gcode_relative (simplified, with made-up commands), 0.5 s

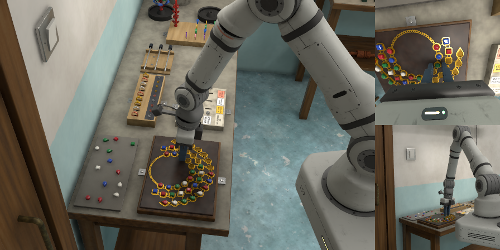R 445 -263 42, 8 2 -100, -26 -96 -4, 22. Base. Camera 597 565 995, -14 -70 -70, -99 16 3

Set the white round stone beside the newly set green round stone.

G91 G1 X15.9 Y-5.6 Z16.6 A0.0 B0.0 C0.0 S14.7
